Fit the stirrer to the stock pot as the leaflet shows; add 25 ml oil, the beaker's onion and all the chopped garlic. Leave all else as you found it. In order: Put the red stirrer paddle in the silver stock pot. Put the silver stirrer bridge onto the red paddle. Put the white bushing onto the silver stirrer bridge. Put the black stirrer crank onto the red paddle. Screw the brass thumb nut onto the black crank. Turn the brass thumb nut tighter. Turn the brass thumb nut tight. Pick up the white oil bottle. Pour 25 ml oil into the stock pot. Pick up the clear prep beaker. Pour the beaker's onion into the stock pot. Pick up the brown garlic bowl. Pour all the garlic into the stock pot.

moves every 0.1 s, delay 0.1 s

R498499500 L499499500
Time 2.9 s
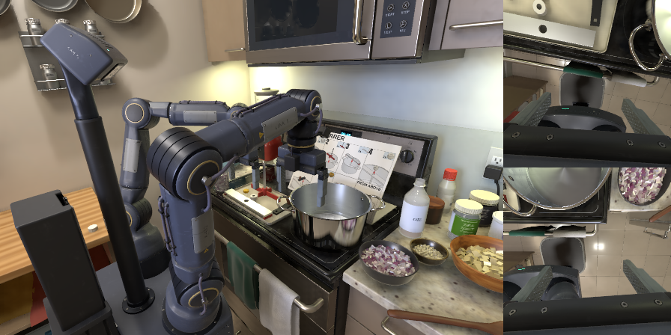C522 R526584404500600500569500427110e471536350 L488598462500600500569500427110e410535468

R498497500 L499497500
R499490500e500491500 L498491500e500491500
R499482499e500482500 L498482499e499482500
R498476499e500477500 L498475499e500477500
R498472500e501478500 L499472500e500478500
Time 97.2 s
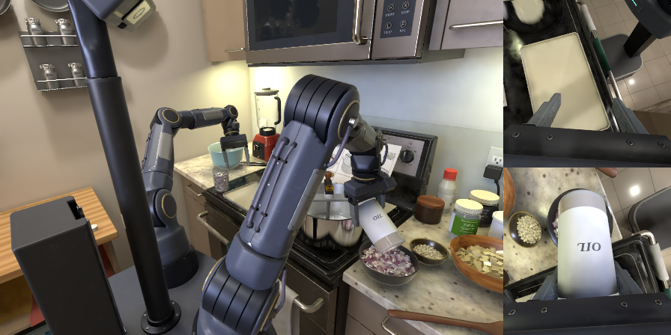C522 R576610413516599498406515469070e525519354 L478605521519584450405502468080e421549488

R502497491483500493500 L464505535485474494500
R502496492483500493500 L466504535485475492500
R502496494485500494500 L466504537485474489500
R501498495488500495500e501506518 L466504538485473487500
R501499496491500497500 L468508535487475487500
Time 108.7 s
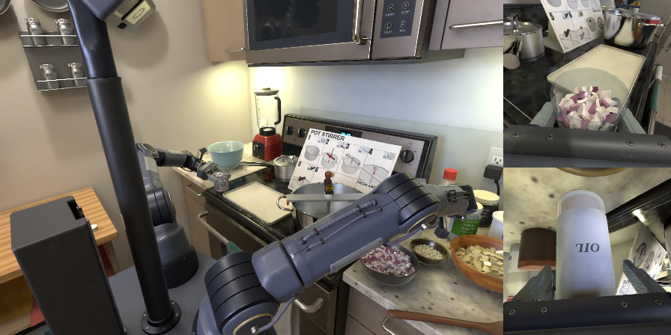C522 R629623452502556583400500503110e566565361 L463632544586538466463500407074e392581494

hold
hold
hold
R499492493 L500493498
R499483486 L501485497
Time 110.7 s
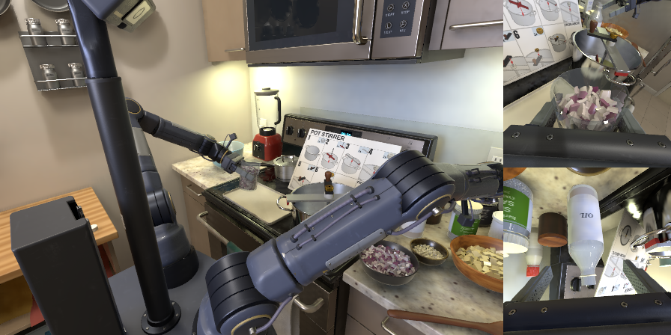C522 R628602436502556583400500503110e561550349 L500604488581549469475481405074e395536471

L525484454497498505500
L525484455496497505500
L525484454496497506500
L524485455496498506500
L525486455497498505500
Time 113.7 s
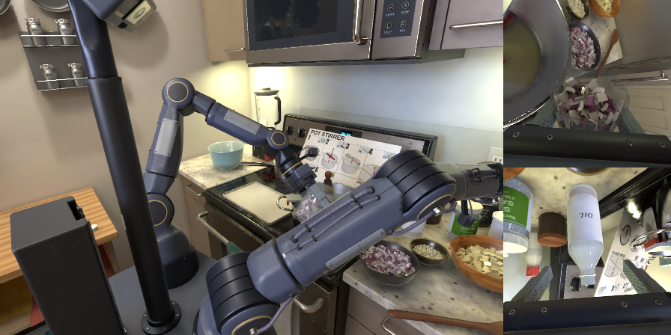C522 R628602436502556583400500503110e561550349 L544601415551571451512438423074e445523457

L498499500497500503500
L498499500494500507500
L498500500491500510500
L498500499490500512500
L498500499489500512500
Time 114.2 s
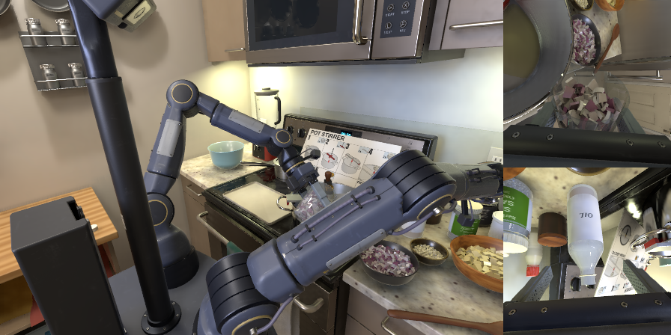C522 R628602436502556583400500503110e561550349 L544601415544570444519432429074e448525458

L498499500489500513500
L498500501489500513500
L499500501489500512500
L500501501488500512500
L500501501489500513500
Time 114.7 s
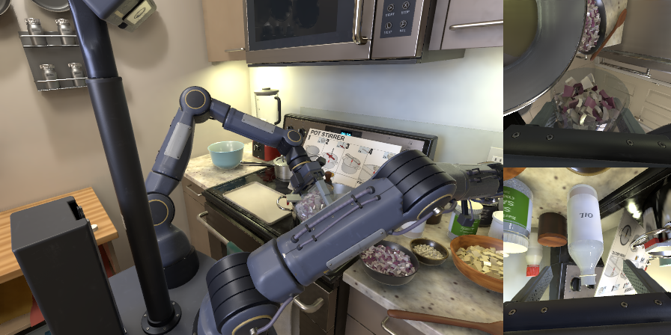C522 R628602436502556583400500503110e561550349 L544601415529565430535425445074e455530462

L500501501489500513500
L501500501489500512500
L501500503489500512500
L501499503489500512500
L502499503489500512500
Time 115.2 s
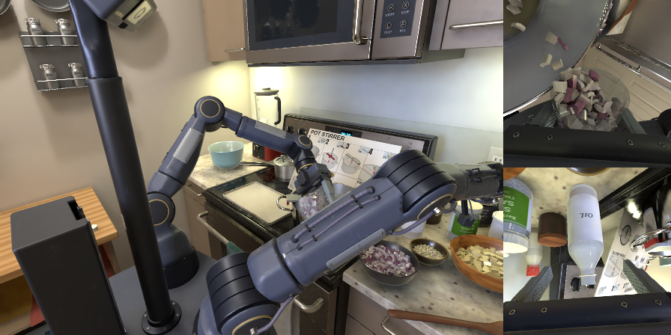C522 R628602436502556583400500503110e561550349 L545602416515554417553425461074e464538466

L503498503489500513500
L503495503489500513500
L502492504489500513500
L502489504489500512500
L503488504489500512500
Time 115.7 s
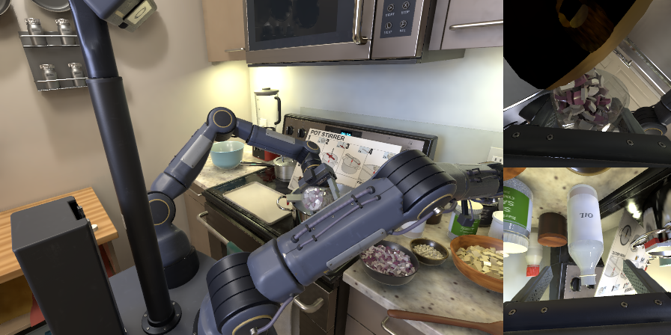C522 R628602436502556583400500503110e561550349 L547600418504537407570432476074e471548469

L503489503490500510500
L502492502492500508500
L500495501
hold
hold
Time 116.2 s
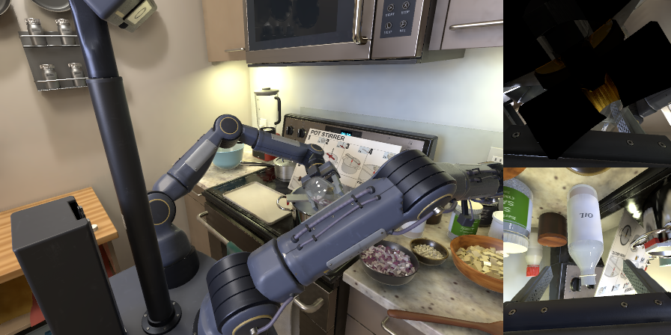C522 R628602436502556583400500503110e560550349 L549596419500524403578439485074e475554470

hold
hold
hold
hold
hold
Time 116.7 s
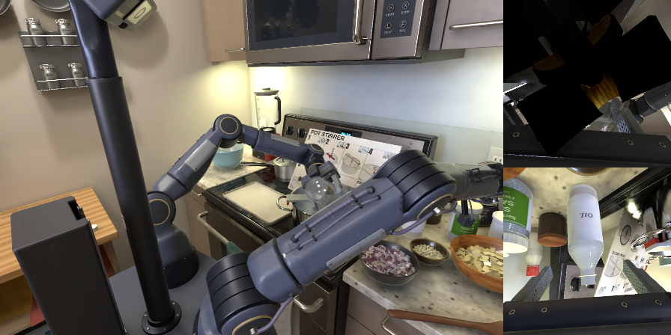C522 R628602436502556583400500503110e561550349 L549596419500524403578439485074e475554470

hold
hold
R497500497495495497500 L496505498506500494500
R495501494489489492500 L493511495512500487500
R492501490483484488500 L490513493517500480500
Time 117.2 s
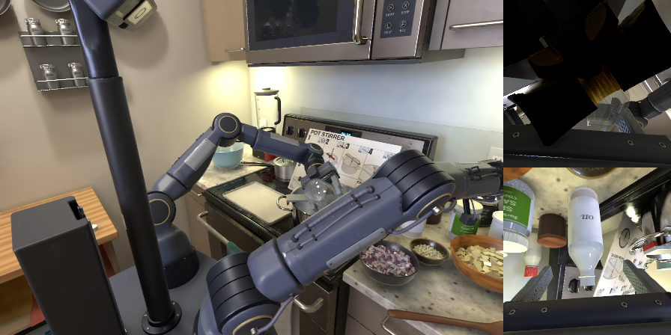C522 R628602435500560580400503498110e561550349 L548598419502530405575436481074e475553470

R492502488479481486500 L490512493521500475500
R492502487477480485500 L490506494524500473500
R493502487477480485500 L492500495524500474500
R493501486477480485500 L494497497523500474500
R494501485477479485500 L496496497523500473500
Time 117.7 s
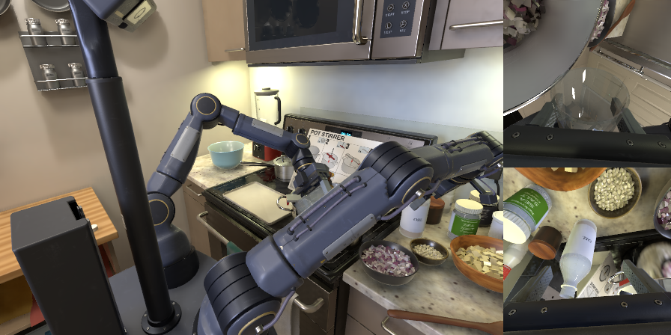C522 R625603428497586552412522459110e558549359 L545602415522561424543424451074e461536464

R495501485477479485500 L497496499523500473500
R495501485477480485500 L499496500523500474500
R496504486477480485500 L501496503523499474500
R496508486477480485500e487489511 L501494505523500474500
R497517486478480485500 L498491512520500477500
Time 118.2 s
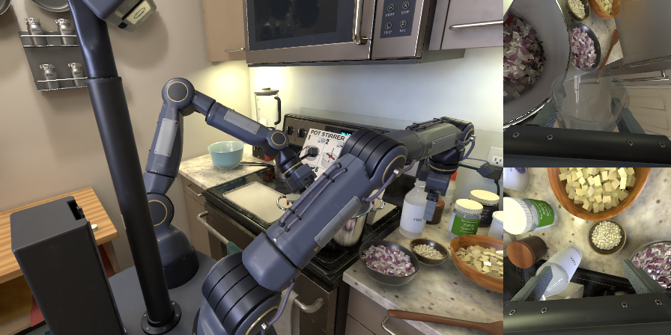C522 R624605420512598514442519421110e552544368 L545600416555570455509441420074e445523456

R497525486479481485500 L494487519516501480500
R497537489482484488500 L485485532511502486500
R498542493487489491500 L476485542506502492500
R499541495492493494500 L472488548504502494500
R498531497496496497500 L471493548503503494500
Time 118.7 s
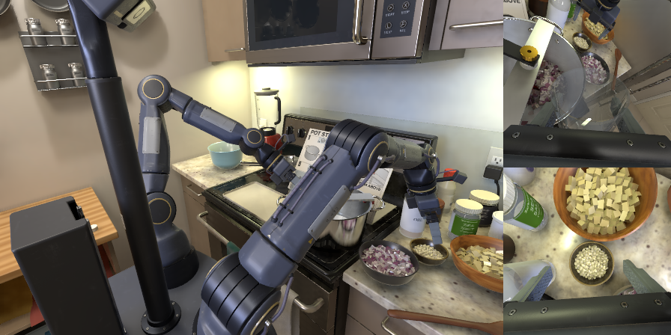C522 R623623415534594491469502405110e546541373 L537594431571563469494461408074e428520457

R498517497498498499500 L471497547503504494500
R499505499 L471499547503504494500
L471503547504503494500
L472508547504503494500
L473511545503503494500
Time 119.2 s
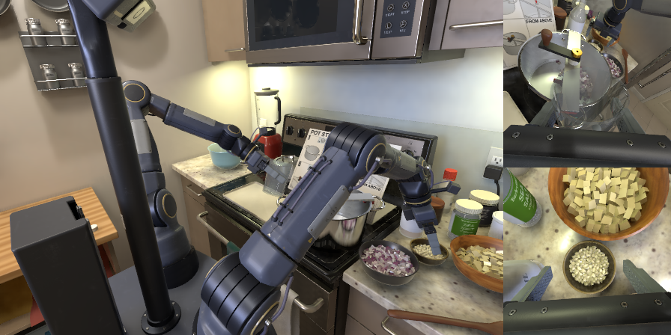C522 R623629414535593490472500404110e547543375 L521594455576557469485470406074e409523460

L472513547503503494500
L472514546504503494500
L472514545504503494500
L472514545504502494500
L473514545504503495500
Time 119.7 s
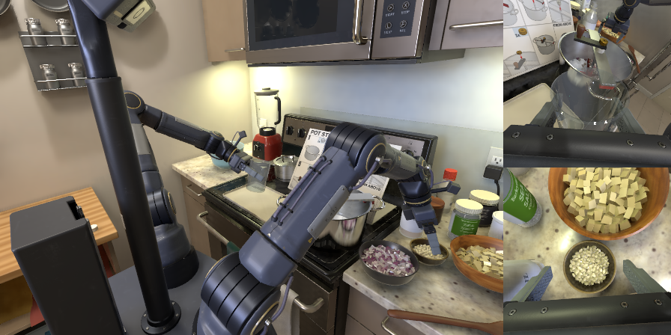C522 R623629414535593490472500404110e547543375 L506601480580551468476478405074e399531467

L473514545504503495500
L473514544504503495500
L472514545504502494500
L473514544504502494500
L473514545504503494500
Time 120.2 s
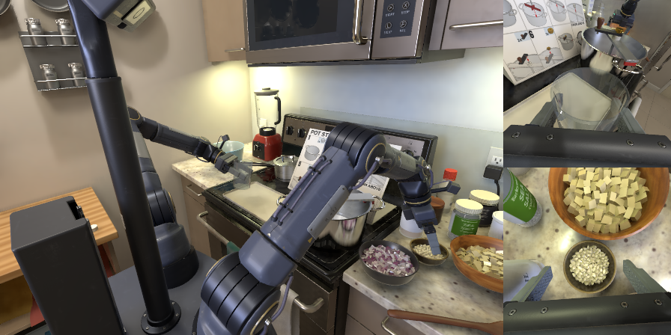C522 R623629414535593490472500404110e547543375 L490609504583545468470488405074e391543475

L473514544504503495500
L473514545504502495500
L473514544503502494500
L473514544503502495500
L473515544503502497500
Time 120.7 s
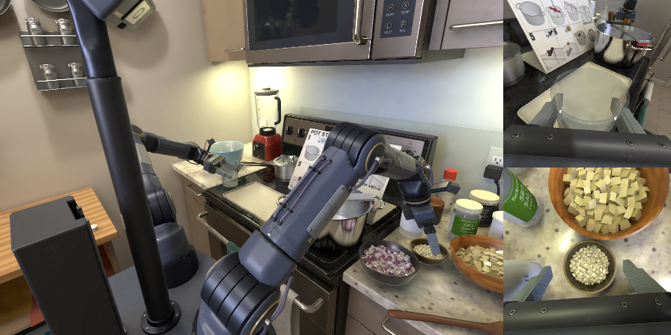C522 R623629414535593490472500404110e547543375 L474617527586539466464498407074e387560485

L476516540
L479520535
L488523521
L497523506
L501516499
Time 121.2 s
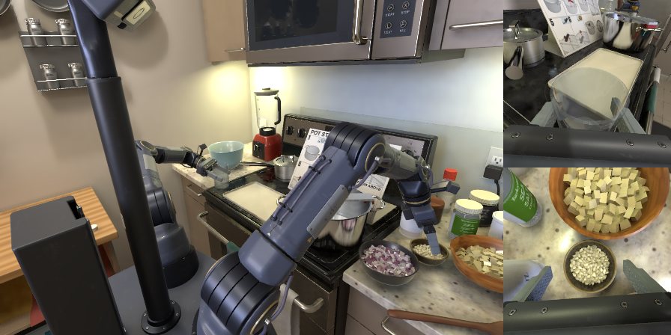C522 R623629414535593490472500404110e547543375 L464628544586538466463500407074e391578493

L500508498
hold
hold
L500500499500500500500
hold
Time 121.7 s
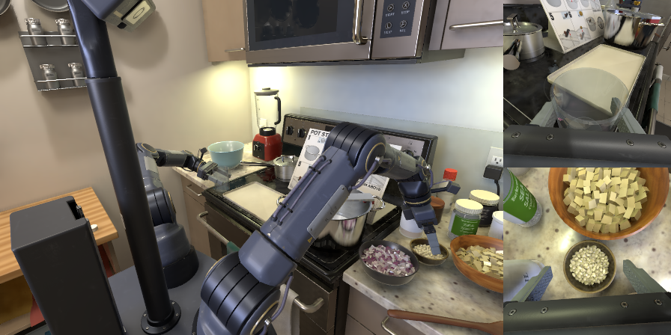C522 R623629414535593490472500404110e547543375 L464632544586538466463500407074e392581494

R500500498
R501501498
hold
hold
hold
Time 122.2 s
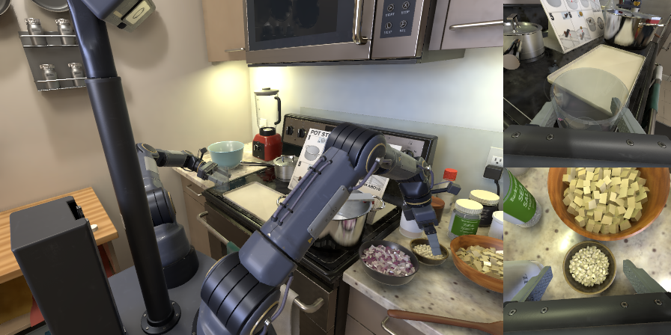C522 R624630414535593490472500404110e547543375 L464632544586537466463500407074e392581494

L500500498500500500523
hold
hold
hold
hold
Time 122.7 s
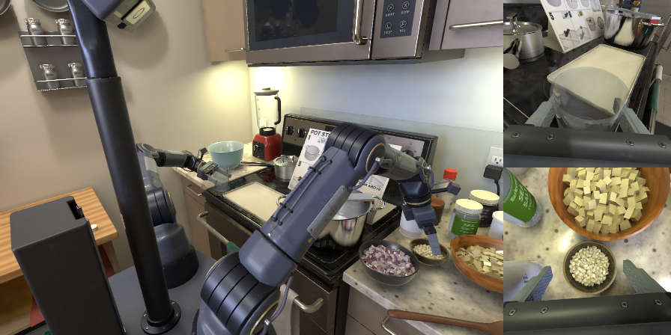C522 R624630414535593490472500404110e547543375 L464632544586538466463500407090e392581494

hold
R501509497 L495495501
R503526495500501499500 L487490505
R505535494 L477485509
R505532495 L469480512
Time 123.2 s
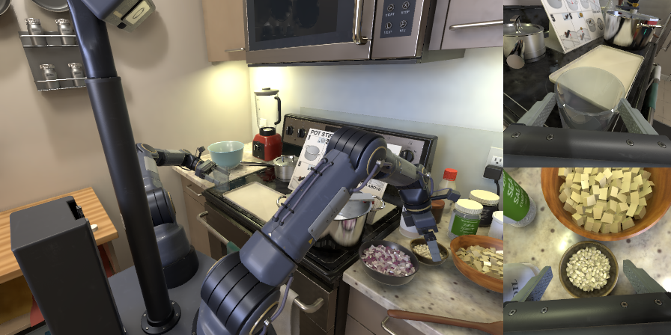C522 R624637413536593489471500404110e548545376 L460629546586537466463500407097e392581494

R503521496 L468474512
L472466510
R500501499 L483462506
L492462502
L499472499
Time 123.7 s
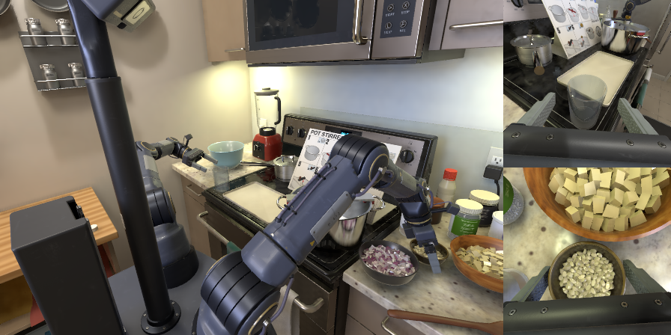C522 R626644413536593489471500404110e551550378 L447614551586538466463500407097e392579494

L500486498
L500496498
hold
hold
hold
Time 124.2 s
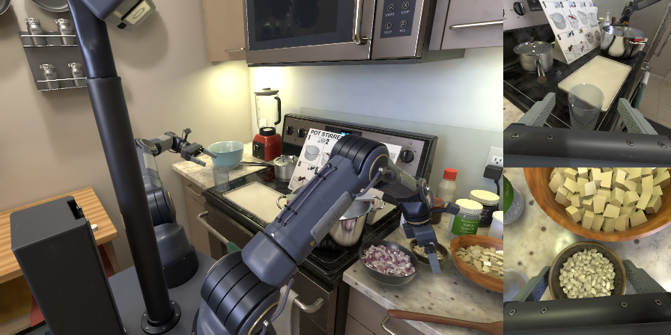C522 R626644413536593489471500404110e551550378 L446609551586537466463500407097e392576493

hold
L501499497
hold
L501498497
hold
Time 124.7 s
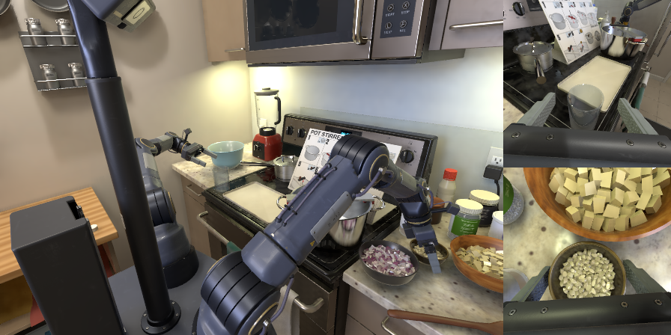C522 R626644413536593489471500404110e551550378 L447609551586537466463500407097e392576493

hold
R500499499500500500460
R500499499500500500460
R499500498500500500460
R499500498
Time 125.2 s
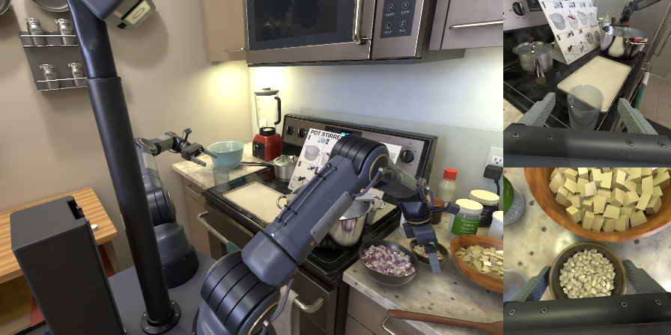C522 R626644413536593489471500404109e551550378 L447609551586537466463500407097e392575493

R500499499500500500460
R500499499500500500490
R500499499501500500490
R500499498501500500490
R500498499500500500500
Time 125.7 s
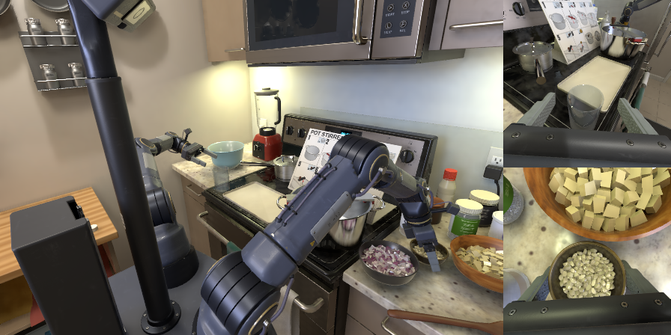C522 R626644413536593489471500404097e551550378 L447609551586537466463500407097e392575493

R498495500
R496491501
R493480502
R488466504
R479459507
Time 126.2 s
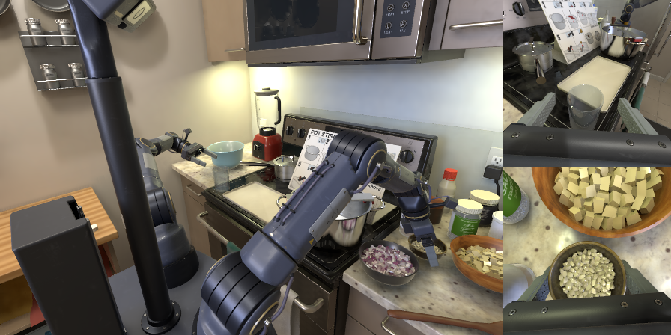C522 R624638414536593489471500404097e549547378 L447609551586537466463500407097e392575493

R469460511501500501500
R464464513502499503500
R463464514502499504500
R462465514503499505500
R461465514503499506500
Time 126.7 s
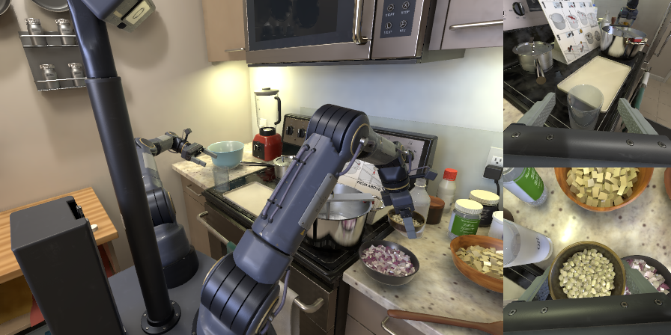C522 R606618420533594492472501404097e538533373 L447609551586537466463500407097e392575493

R460468514503499506500
R456473516504499507500
R453477518504499507500
R452481518504498507500
R451484519504498507500
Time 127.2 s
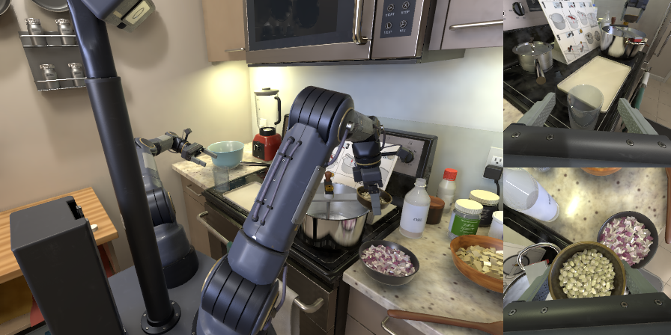C522 R583604428522598498474504404097e528524367 L447609550586537466463500407097e392575493

R451485518504499507500
R451487519505499507500
R450488518505498507500
R450494518504498507500e494497498
R450501518504499507500
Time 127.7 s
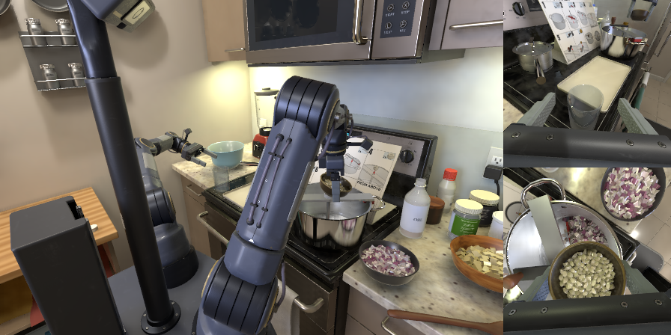C522 R556597437509599506476508403097e521520364 L447609551586537466463500407097e392575493

R454508517505499508500
R461511514506498510500
R475509509507499512500
R490505503508500514500 L500499498
R498502500508500514500
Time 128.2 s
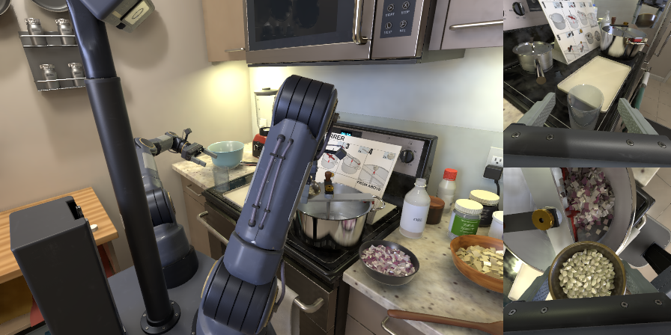C522 R537602444491598515476513404097e521520364 L447609551586537466463500407097e392575493

R501500499507500512500
R500500498505500508500
hold
hold
R500499499
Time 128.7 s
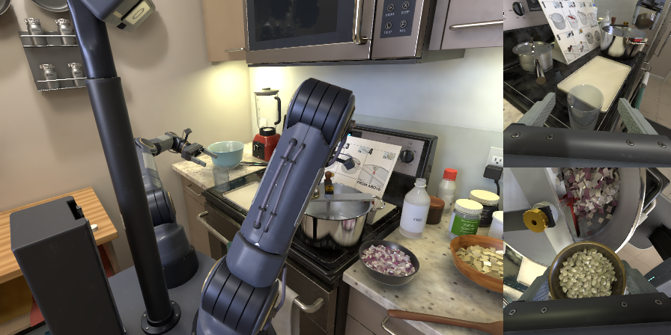C522 R536602445476594523474517405097e526521361 L447609550586537466463500407097e392575493

hold
hold
R500500498502500503500
R500500498504500507500
R501501498506500512500
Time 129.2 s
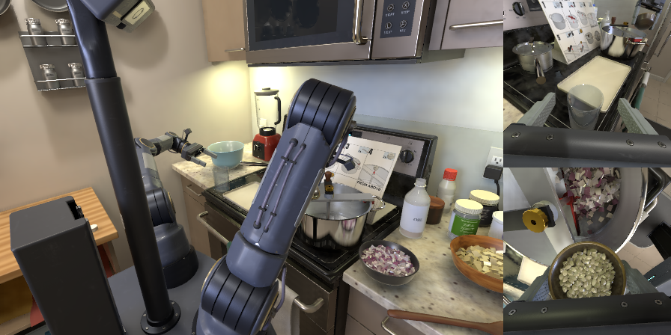C522 R536602445474593524473517405097e527521361 L447609551586537466463500407097e392575493

R501502498508500514500
R501502497509500515500
R501501497509500515500
R502500497509500515500
R502499497509500516500
